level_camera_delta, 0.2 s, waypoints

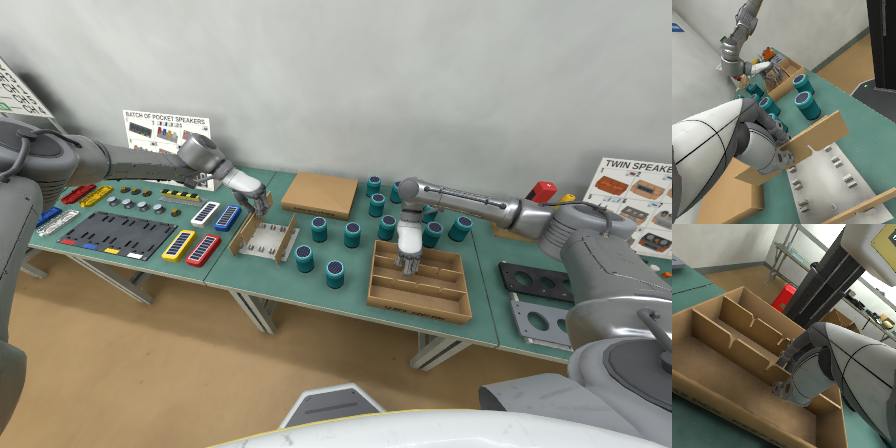R 225 610 375, 3 100 -7, -20 -6 -98, 21, tips 16 32 134, 25 69 136, 7 70 135, -11 43 71. L -251 515 511, 8 100 -2, -97 8 22, 0, tips 17 -42 134, 26 -56 136, 7 -57 135, -11 -46 60. Base. Camera 657, 0 74 67, 100 0 0

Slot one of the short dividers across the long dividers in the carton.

R500500500500500500501t500499500i500501500m500500500r500500500 Lt502483493i497509496m499507496r500501500 B500500500
